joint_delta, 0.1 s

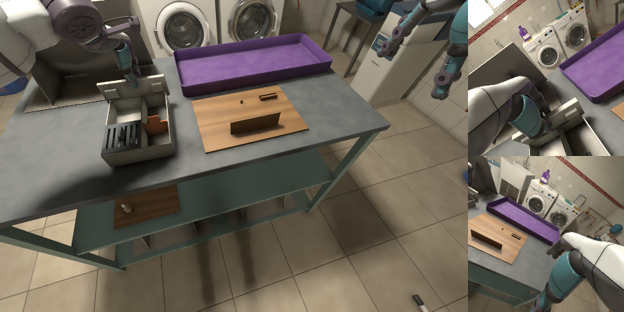R joints 58 125 -18 135 94 -43 42, 537 -412 240, 0 0 -100, 100 0 0, 119, tips 21 -14 152, 30 130 154, 6 130 155. L joints 124 49 -86 107 54 -75 66, 826 177 102, 3 0 -100, -100 -7 -3, 6, tips 21 -42 153, 30 -69 155, 6 -69 154. Torso joints 286. Base. Camera 248 -14 445, 58 -11 -81, -19 -98 0

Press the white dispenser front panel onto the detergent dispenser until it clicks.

R497499499501495502503500t500500500i500500500 L491500491501489510508494t501478493i500516494m501508496 T503 B500500500
